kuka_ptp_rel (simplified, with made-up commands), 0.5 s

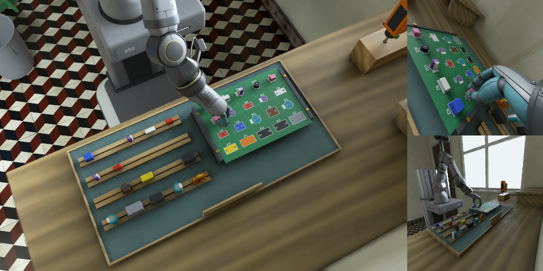R joints -37 17 -40 125 84 27 -92, 477 65 60, 0 9 -100, 93 37 3, 3, tips 12 32 104, 20 47 105, 5 48 105. Torso joints 537. Base. Camera 778 -122 796, -34 17 -92, 44 90 1

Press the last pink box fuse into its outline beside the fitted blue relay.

PTP_REL {A1 0.73, A2 0.28, A3 0.20, A4 0.09, A5 0.38, A6 1.22, A7 -0.78}
GRIP(0.0)
SET_thumb({thumb_x 0.1, thumb_y -3.6, thumb_z 1.0})
SET_index({index_x -0.1, index_y 1.8, index_z 0.3})
SET_middle({middle_x -0.4, middle_y 0.9, middle_z 0.2})
